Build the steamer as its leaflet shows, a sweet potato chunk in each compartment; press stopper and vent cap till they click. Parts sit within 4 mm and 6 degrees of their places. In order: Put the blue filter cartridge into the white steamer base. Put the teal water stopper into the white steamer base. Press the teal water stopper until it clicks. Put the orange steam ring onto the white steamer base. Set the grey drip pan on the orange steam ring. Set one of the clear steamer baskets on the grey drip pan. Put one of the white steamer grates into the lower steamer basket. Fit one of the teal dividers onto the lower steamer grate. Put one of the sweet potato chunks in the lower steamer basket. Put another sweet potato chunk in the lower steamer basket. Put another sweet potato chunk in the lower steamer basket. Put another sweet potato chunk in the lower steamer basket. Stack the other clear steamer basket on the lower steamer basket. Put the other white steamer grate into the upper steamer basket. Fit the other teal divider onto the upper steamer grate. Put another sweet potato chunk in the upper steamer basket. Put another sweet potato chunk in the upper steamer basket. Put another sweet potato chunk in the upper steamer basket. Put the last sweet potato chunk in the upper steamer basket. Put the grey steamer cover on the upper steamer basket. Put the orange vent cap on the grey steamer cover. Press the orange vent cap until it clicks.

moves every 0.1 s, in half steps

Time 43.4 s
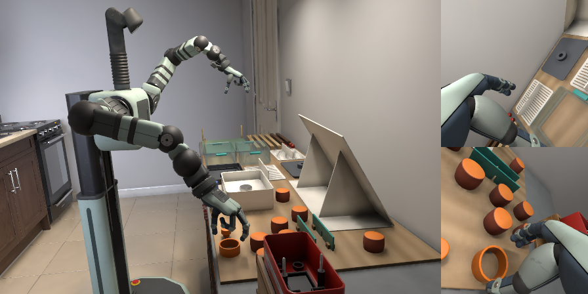C513 R499594439500600500591500459063t512501605i520577605m505577605r491533555e411521460 L515523643500600500400500507080t513511603i520411604m506411605r492467556e437480684

R498500503
R497516505500502500500
R495532504
R495536504500502497500
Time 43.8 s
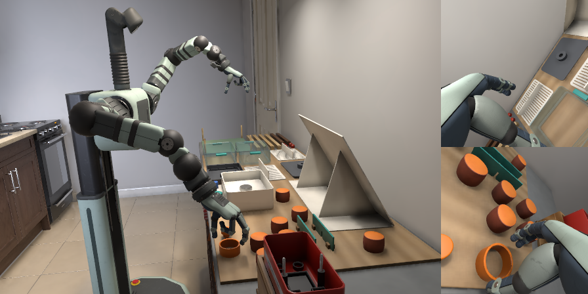C513 R499598439500600500591500459063t512501605i520577605m505578605r491533555e412522460 L515523643500600500400500507080t513511603i520411604m506411605r492467556e437480684

R496532502
R496518502
hold
R498498503
hold
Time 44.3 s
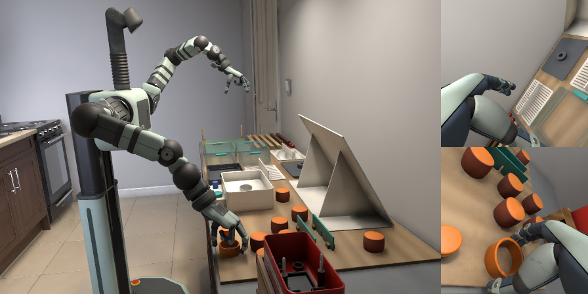C513 R498602439501600500591499458063t512501605i520577605m505578605r491533555e413523460 L515523643500600500400500507080t513511603i520411604m506411605r492467556e437479684

hold
hold
R499496502
R499496504
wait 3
Rt500503500i500496500m500497500
Rt500506500i500493500m500493500
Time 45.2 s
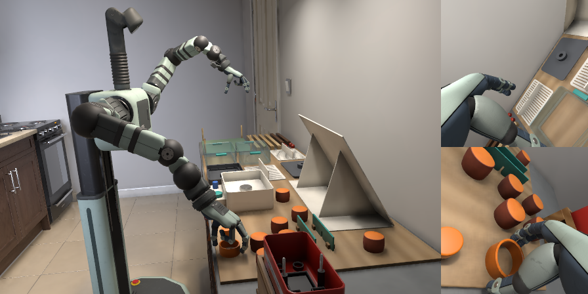C513 R499602440501600500591499458062t512502605i520576605m505577605r491533555e413523460 L515523643500600500400500507080t513511603i520411604m506411605r492467556e437480684

Rt500509500i500490500m500490500
Rt500504500i500495500m500495500
Rt500504500i500495500m500495500
Ri500499500m500499500
Rt501509500i500496500m500496499r500501498
Rt501515499i500494500m500494499r500500497
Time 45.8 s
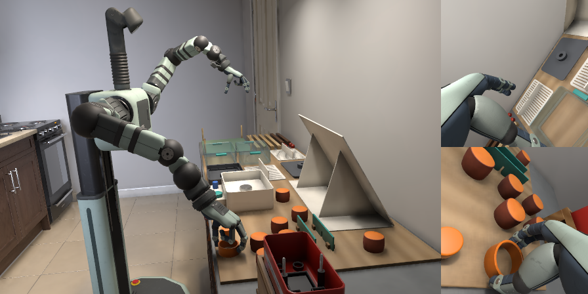C513 R499602440501600500591499458048t512508605i520569605m505569606r491534555e413523460 L515523643500600500400500507080t513511603i520411604m506411605r492467556e437480684

hold
Rt501515498i499492499m500492498r500500498
Rr500500498
Rr500500498
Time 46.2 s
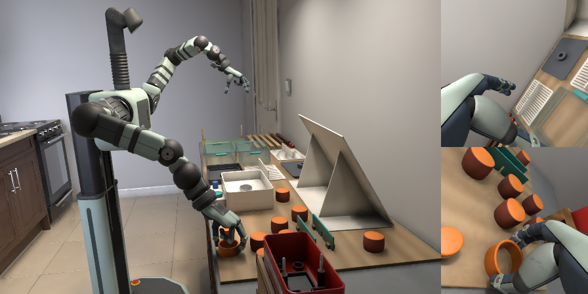C513 R499602440501600500591499458047t513509605i520568605m505568605r491534551e413523460 L515523643500600500400500507080t513511603i520411604m506411605r492467556e437480684

Rm500493499r500500498
R499484509500498500500
R502460518500496500500r500501498
R507446542500492500500
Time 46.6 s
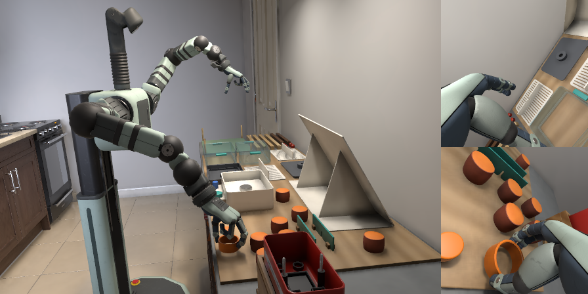C513 R499598441501600500591499459047t513509605i520568605m505568605r491534549e412522460 L515523642500600500400500507080t513511603i520411604m506411605r492467556e437480684

R512444570500488500500e497490500
R516450588500484500500r500501499e508486503
R519458594500482500500e520474507
R519462597500482500500e526472509
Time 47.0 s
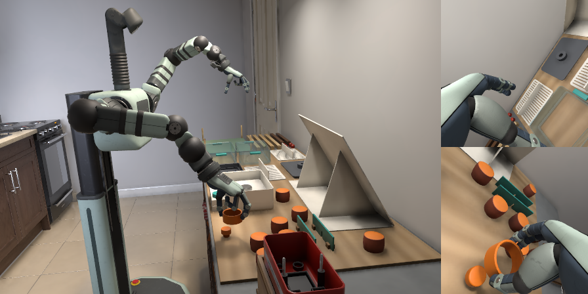C513 R502588459501600500595499470047t513509605i520568605m505568605r491535548e412519460 L515523643500600500400500507080t513511603i520411604m506411605r492467556e437480684

R518468599502482501500
R518470599502482501500
R518470599500482500500
R518474599500482500500
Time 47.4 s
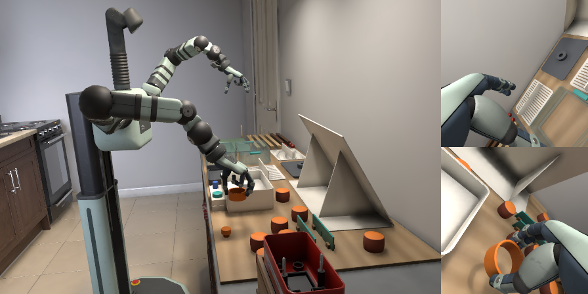C513 R506581481501600500599499483047t513509605i520568605m505568605r491536548e419512463 L515523643500600500400500507080t513511603i520411604m506411605r492467556e437480684

R518480602502482501500
R518488602503482500500
R518502602501482498500e556480532
R519512597501482498500e560490536
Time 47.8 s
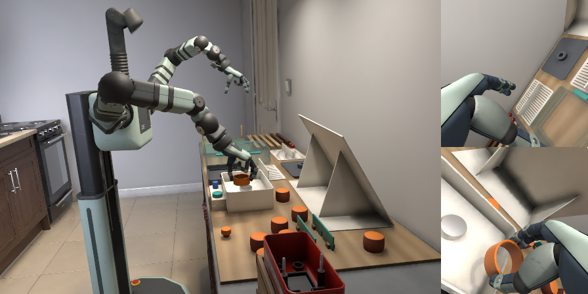C513 R511580503500600501600500497047t513509605i520568605m505568605r491536548e431505470 L515523643500600500400500507080t513511603i520411604m506411605r492467556e437480684

R517522596500480500500e564496538
R515528582500484500500e558500536
R509534556500490500500
R502526528501494498500
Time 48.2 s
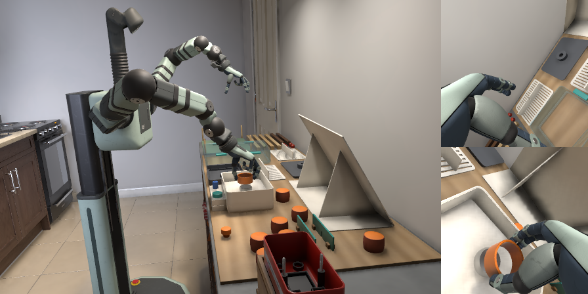C513 R514586521500600500600500509047t513509605i520568605m505568605r491536548e443505478 L516523643500600500400500507080t513511603i520411604m506411605r492467556e437479684

R497512510
hold
hold
Rt499515498r500501499
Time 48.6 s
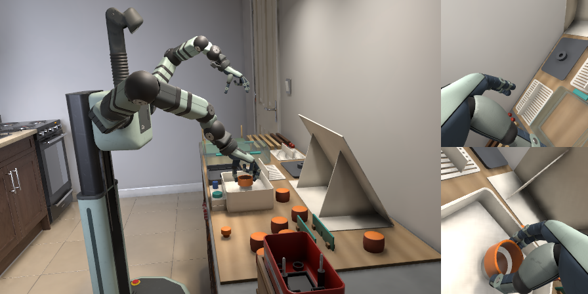C513 R514588522500600501599499510047t513509605i520568605m505568605r491536548e444505478 L515523643500600500400500507080t513511603i520411604m506411605r492467556e437480684

hold
hold
R500498497
hold
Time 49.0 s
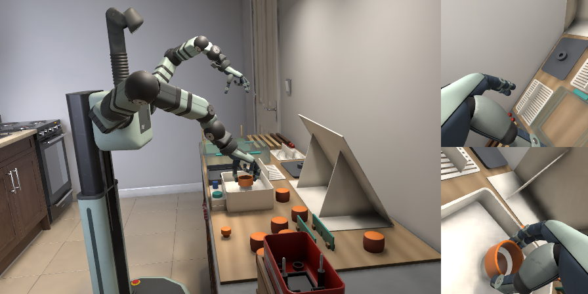C513 R514588522500600501599500510047t511509604i520568605m505568605r491537547e443505478 L515523643500600500400500507080t513511603i520411604m506411605r492467556e437480684

Rt502515499
hold
hold
R497502500
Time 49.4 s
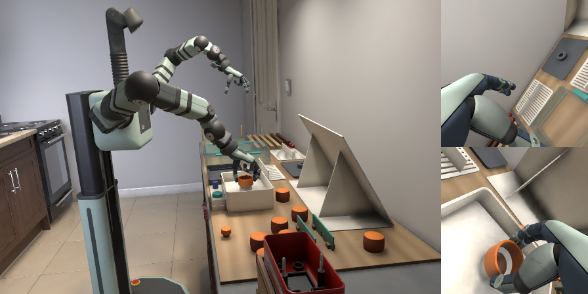C513 R514588522500600501600499510047t512509605i520568605m505568605r491537547e443505478 L515523643500600500400500507080t513511603i520411604m506411605r492467556e437480684

R496506499
R496510499500502500500
R497510498
R496510499500500497500
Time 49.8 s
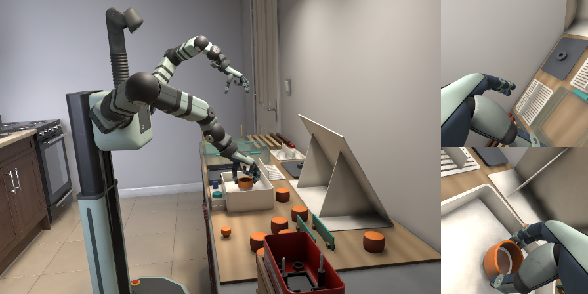C513 R514590521500600501600500509047t512509605i520568605m505568605r491537547e444506478 L515523643500600500400500507080t513511603i520411604m506411605r492467556e437480684

R497510500
R497510500
R498508499
R498508499
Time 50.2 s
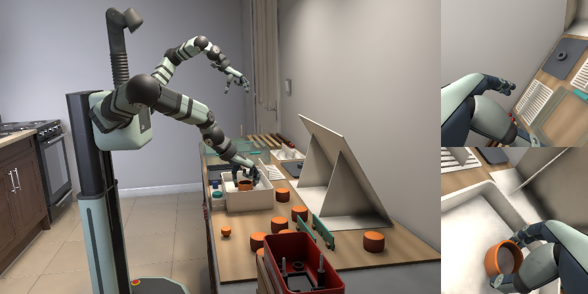C513 R514592521502600501600498509047t512509605i520568605m505568605r491537547e444508478 L515523643500600500400500507080t513511603i520411604m506411605r492467556e437480684

R497506500
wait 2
Rt502510499i499495499m500495499
Rt500502500i500499500m500499500
R497502500t500499500i500501500m500501500
hold
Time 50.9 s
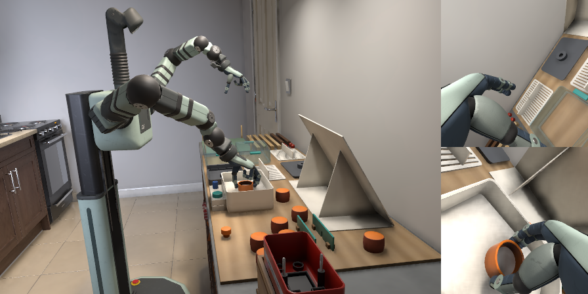C513 R514593521502600501600498509049t512507605i520569605m505569605r491537547e444508478 L515523643500600500400500507080t513511603i520411604m506411605r492467556e437480684

Rt500499500i500501500m500501500
Ri500501500m500501500
Rt500496500i500504500m500504500
Ri500505500m500505500r500499503
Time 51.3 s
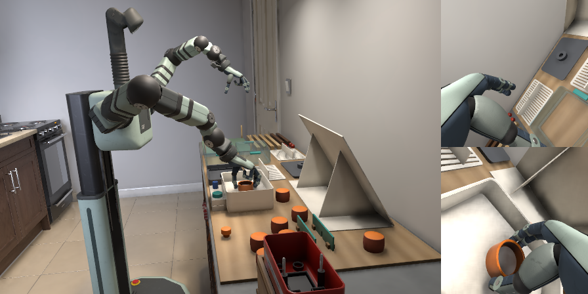C513 R514593521501600501600498509055t512505605i520572605m505572605r491536547e445508478 L515523643500600500400500507080t513511603i520411604m506411605r492467556e437480684

Rt501497500r500498505
Rt501499500r500498505
R497490500r500499505
R499464502r500499504
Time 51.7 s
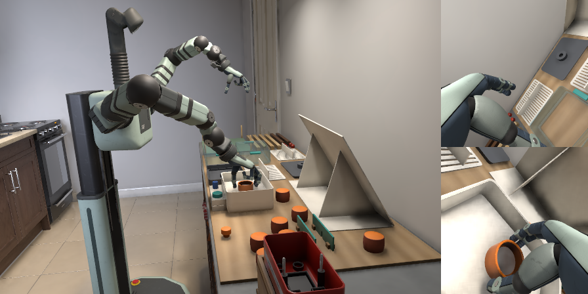C513 R514592521501600501600499509059t512503605i520575605m505575605r491534553e444508478 L515523643500600500400500507080t513511603i520411604m506411605r492467556e437480684

R497444508500496500500
R491446526500484500500
R486460544500474500500
R486476554500468500500
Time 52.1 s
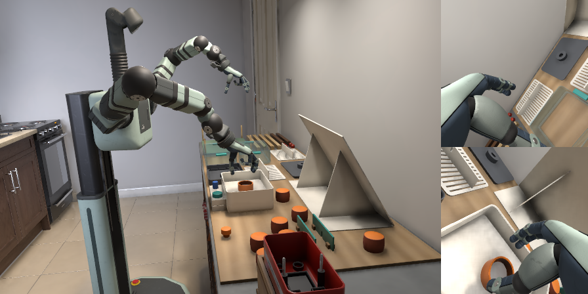C513 R512582528502600501597498523059t513503605i520575605m505575605r491534555e442502478 L515523643500600500400500507080t513511603i520411604m506411605r492467556e437480684

R485490556500466500500
R484496557500464500500
R485498556500464500500e516504512
R482498556500466500500e518506513
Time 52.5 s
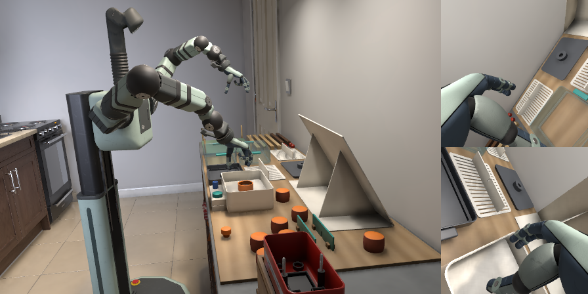C513 R509581541501600501587499549059t513503605i520575605m505575605r491534555e444502481 L515523643500600500400500507080t513511603i520411604m506411605r492467556e437480684

R483498554500466500500
R485502556500466500500
R485506556500466500500
R483510554500466500500
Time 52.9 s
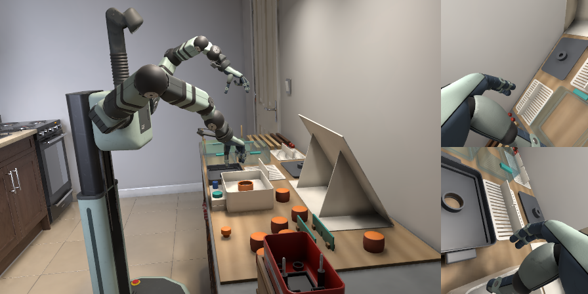C513 R505582553500600500571499570059t513503605i520575605m505575605r491534555e449502485 L515523643500600500400500507080t513511603i520411604m506411605r492467556e437480684

R482512556500464500500
R483514554500466500500
R483516554500466500500
R482518556501466498500
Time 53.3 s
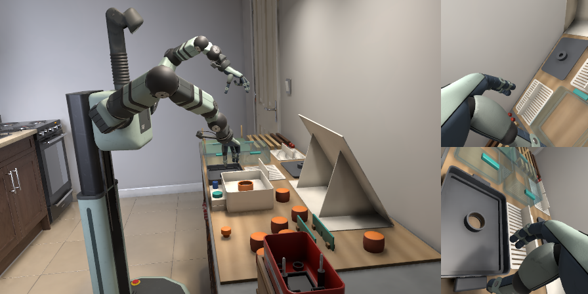C513 R502586566500600500550500587059t513503605i520575605m505575605r491534555e455503492 L515523643500600500400500507080t513511603i520411604m506411605r492467556e437480684

R485518556501466498500
R483516554500464500500e530518537
R483516554500464500500
R483516554500466500500
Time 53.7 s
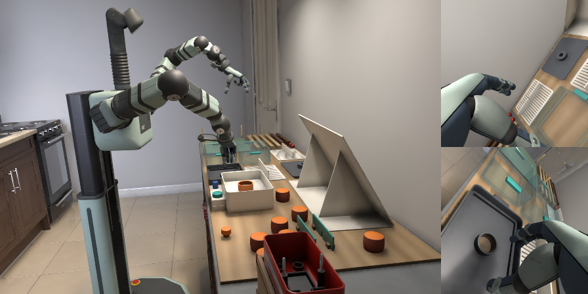C513 R498590578500600500525500597059t513503605i520575605m505575605r491534555e461506500 L515523643500600500400500507080t513511603i520411604m506411605r492467556e437480684

R484514553500468500500
R487512542500474500500
R490508527500482500500
R493504513
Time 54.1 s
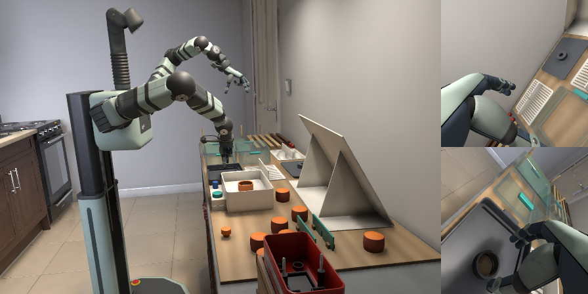C513 R496593586500600499507501600059t513503605i520575605m505575605r491534555e466507509 L515523643500600500400500507080t513511603i520411604m506411605r492467556e437480684

hold
hold
hold
hold
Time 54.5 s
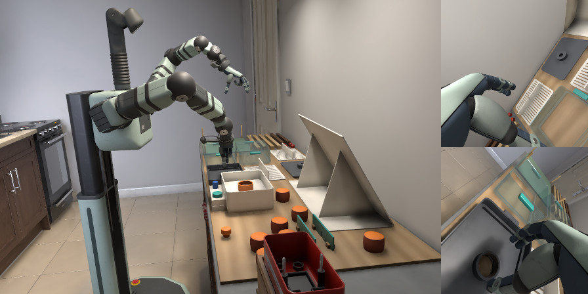C513 R496593586500600500508500600059t513503605i520575605m505575605r491534555e466508509 L515523643500600500400500507080t513511603i520411604m506411605r492467556e437480684

R496522495i500499500m500499500
R496546492m500499500
R496552495t500505500i500497500m500498500
R497546498t500501500i500498500
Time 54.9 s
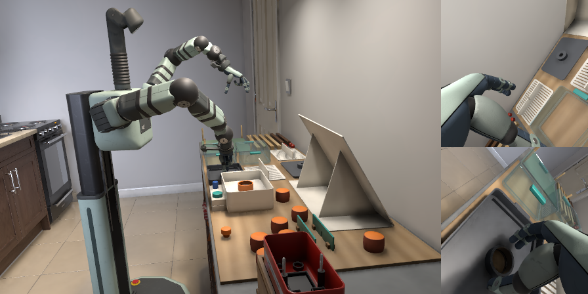C513 R496602586500600500508500600055t513505605i520573605m505574605r491534555e468512510 L515523643500600500400500507080t513511603i520411604m506411605r492467556e437480684

R498526499t500501500
R498506499t500501500m500499500
Rt500501500
hold
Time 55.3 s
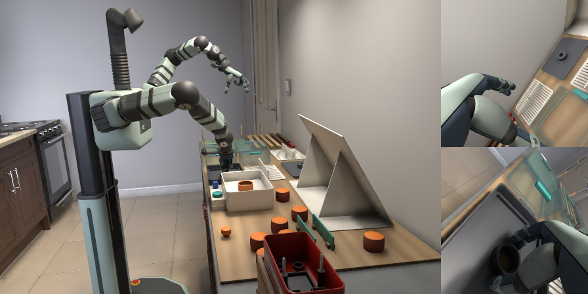C513 R496604586500600500508500600054t513506605i520572605m505573605r491534555e468514511 L515523643500600500400500507080t513511603i520411604m506411605r492467556e437480684

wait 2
Rt500503500i500496500m500497500
Rt500506500i500492500m500493500
Rt500509500i500490500m500490500
Rt500511500i500490500m500489500
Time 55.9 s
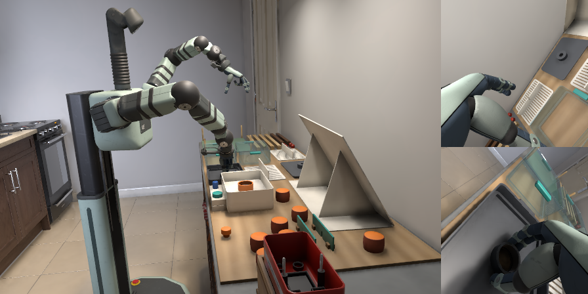C513 R496604586500600500508500600042t513511605i520566605m505566605r491534555e468514511 L515523643500600500400500507080t513511603i520411604m506411605r492467556e437480684

Rt500509500i500501500m500495500
Rt500503499i499498499m500499499
Rt501511498i499494499m500495498r500501498
Rt501519496i499489498m500491497r500500497
Rt501520495i499489498m500490497
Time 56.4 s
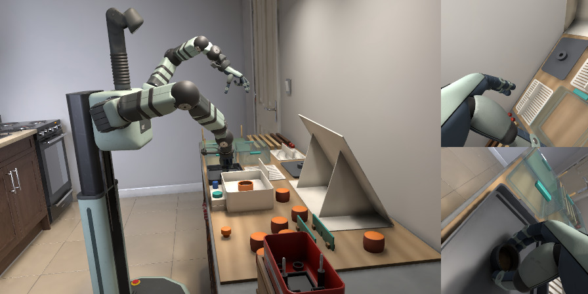C513 R496604586500600500508500600038t513514604i520564605m505564605r491534553e468514511 L515523643500600500400500507080t513511603i520411604m506411605r492467556e437480684

Rt502522495i499487498m500488497r500500498
Rr500500498
Rr500500498
Rr500500498
R497500498
Rr500501498
R495500497
hold
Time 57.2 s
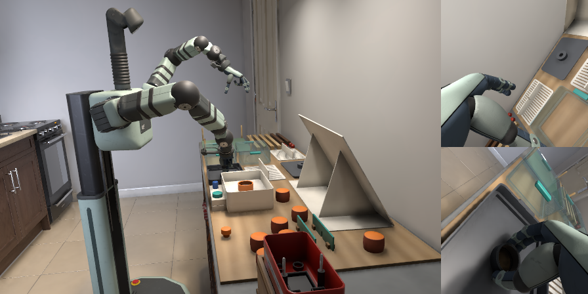C513 R496604586500600500508500600037t513514604i521563605m505563605r491535548e468514511 L515523643500600500400500507080t513511603i520411604m506411605r492467556e437480684

Rr500501499
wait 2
R498474496
R499446492e489474487
R504420483
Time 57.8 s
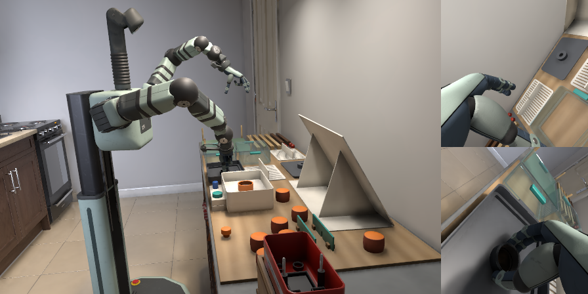C513 R496599585500600499508501600037t513514605i521563605m505563605r491536548e467511509 L516523643500600500400500507080t513511603i520411604m506411605r492467556e437480684

R508410471
R514414453
R520430438
R526454423
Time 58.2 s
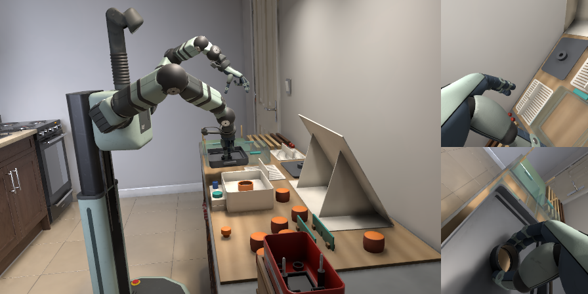C513 R499581575500600500508500600037t513514605i521563605m505563605r491536548e460501501 L515523643500600500400500507080t513511603i520411604m506411605r492467556e437480684

R530478410
R530490406
R530494406
R530496406e485512472
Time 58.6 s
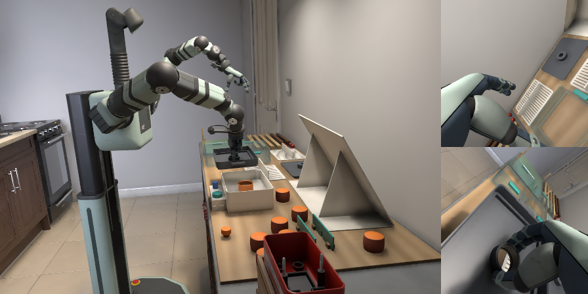C513 R507578555500600500508500600037t513514605i521563605m505563605r491536548e454500493 L516523643500600500400500507080t513511603i520411604m506411605r492467556e437480684

R530496406
R529498408
R531496409
R531498409
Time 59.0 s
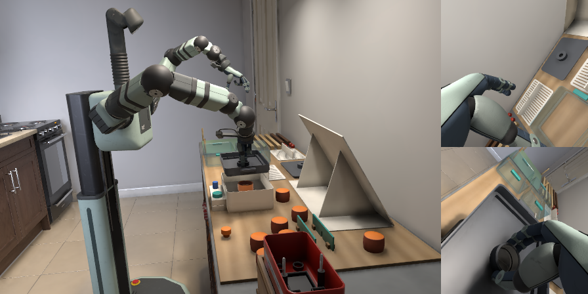C513 R514577534500600500508500600037t513514605i521563605m505563605r491536548e452502489 L515523643500600500400500507080t513511603i520411604m506411605r492467556e437480684

R527504414
R517518438500500497500
R509530467
R502520487
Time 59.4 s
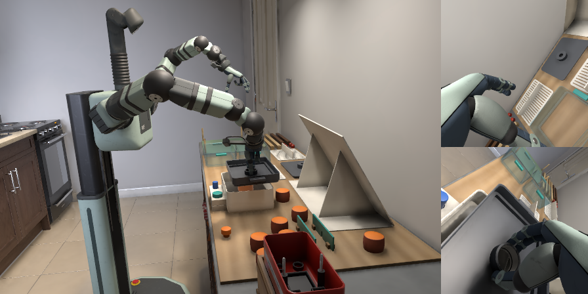C513 R519581520501600500508500600037t513514605i521563605m505563605r491536548e454506488 L515523643500600500400500507080t513511603i520411604m506411605r492467556e437480684

R498506499
hold
hold
hold
